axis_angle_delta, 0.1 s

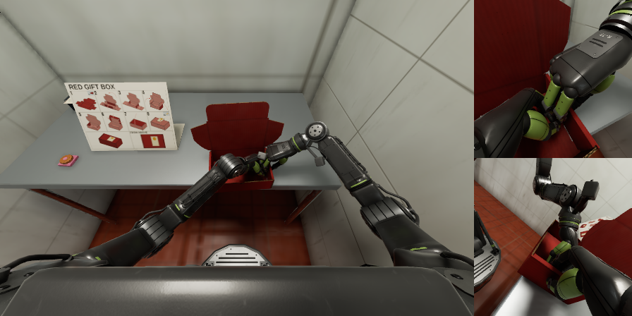R 448 -137 856, -2 16 -99, -9 98 16, 4, tips 16 41 122, 23 60 124, 6 60 124, -10 43 56, -22 42 51. L 449 -110 824, -14 -56 -81, -99 9 11, 2, tips 15 -38 124, 23 -53 125, 6 -55 125, -10 -40 66, -22 -39 59. Base. Head 0 54. Camera 96 -1 1406, 59 0 -81, 0 -100 0

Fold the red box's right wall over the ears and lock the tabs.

right position: 0.0 0.8 0.2; rotation: 0.91 0.04 0.41 0.8; gripper: 0.0; thumb: 0.4 2.7 -1.3; index: -0.2 -1.1 -0.4; middle: -0.1 -1.0 -0.5; ring: 0.0 0.0 0.0; little: 0.0 0.0 0.0
left position: -0.2 -1.1 0.0; rotation: -0.68 -0.08 -0.73 1.0; gripper: 1.5; thumb: 0.0 0.0 0.0; index: 0.4 -1.1 0.3; middle: 0.1 -1.6 0.5; ring: 0.0 0.0 -0.1; little: 0.0 0.0 0.0
base: 0.0 0.0 0.0
